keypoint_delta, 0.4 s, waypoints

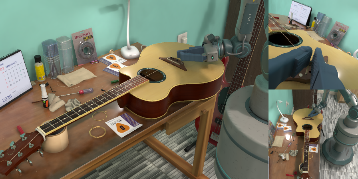R 199 653 1233, -98 17 1, 0 -1 100, 4. Camera 786, 1 56 83, 100 -1 0

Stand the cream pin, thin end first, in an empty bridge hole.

R497505501501501504501501495
